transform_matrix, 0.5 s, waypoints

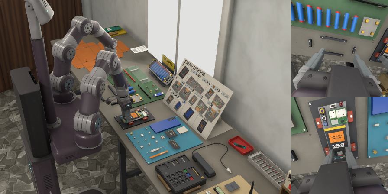R 371 75 33, 10 0 -99, 1 -100 0, 38. L 407 349 135, 0 0 -100, 0 -100 0, 94. Base. Camera -323 -1472 1354, 38 72 -58, 89 -46 0
right matrix: 0.995 0.010 0.104 0.371 0.010 -1.000 -0.002 0.075 0.104 0.003 -0.995 0.033; gripper: 0.038
left matrix: 1.000 0.000 -0.002 0.407 0.000 -1.000 0.000 0.349 -0.002 0.000 -1.000 0.135; gripper: 0.094
base: 0.000 0.000 0.000

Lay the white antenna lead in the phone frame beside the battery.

right matrix: 0.995 0.011 0.104 0.371 0.011 -1.000 -0.002 0.075 0.104 0.003 -0.995 0.038
left matrix: 1.000 0.000 -0.002 0.407 0.000 -1.000 0.001 0.349 -0.002 -0.001 -1.000 0.134
